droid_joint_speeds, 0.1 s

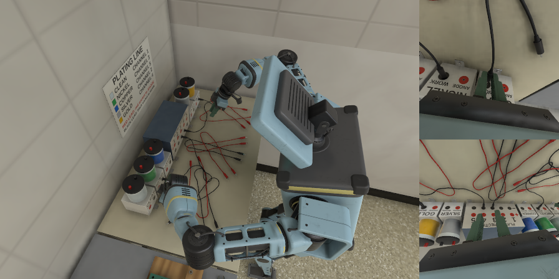R joints 133 67 -111 118 87 -66 33, 493 -303 221, 40 15 -91, -34 94 0, 26. L joints 106 28 -108 88 63 -60 72, 608 146 51, 44 0 -90, -1 100 0, 11. Torso joints 469. Base. Camera 264 596 1109, 17 -62 -77, -96 -27 1

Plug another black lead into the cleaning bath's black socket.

[0.00, 0.00, 0.00, 0.00, 0.00, 0.00, 0.00, 0.77, -0.03, -0.07, 0.03, -0.19, 0.06, 0.04, -0.13, 1.00, 0.000, 0.000, 0.000, 0.00]
